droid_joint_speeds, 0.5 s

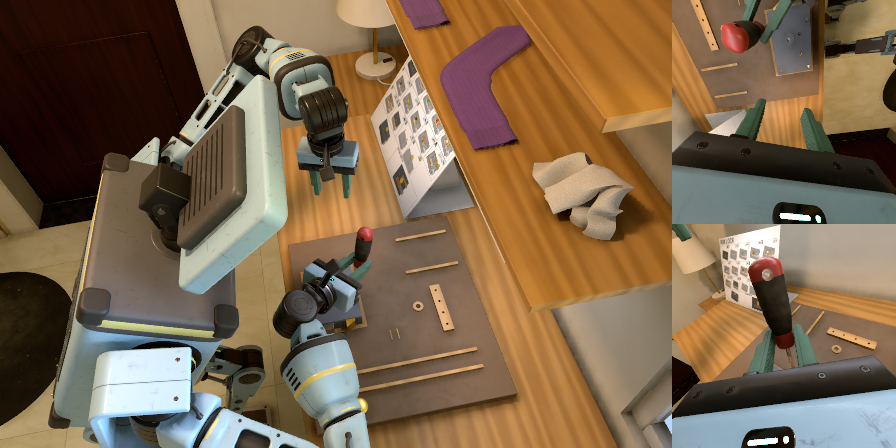R joints 107 33 -84 141 -163 66 -108, 443 30 196, 67 67 -32, 70 -71 -1, 26. L joints 157 36 -93 108 124 -98 -36, 409 137 315, 0 0 -100, -94 34 0, 50. Torso joints 359. Base. Camera 370 -632 1152, 3 63 -78, 99 -14 -7

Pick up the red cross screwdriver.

[-0.26, 0.13, 0.19, 0.01, 0.00, -0.28, -0.28, 0.87, -0.01, -0.08, 0.00, -0.04, 0.00, 0.02, 0.04, 0.54, 0.001, 0.000, 0.000, 0.000]
